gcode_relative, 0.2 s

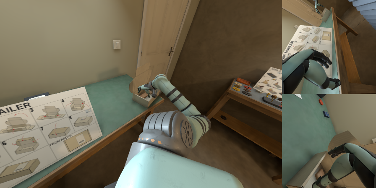R 194 -640 134, -1 -28 -96, 98 -17 4, 79, tips 13 -7 104, 18 85 106, 3 85 105. L 438 134 115, 22 -8 -97, -1 100 -9, 41, tips 12 -12 105, 18 -67 105, 3 -66 105. Base. Head -72 36. Camera 92 -84 568, 17 -77 -61, -94 -32 13

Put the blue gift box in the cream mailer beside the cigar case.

T1 G91 G1 X0.5 Y45.6 Z-0.8 A2.5 B0.3 C5.8 S79.2
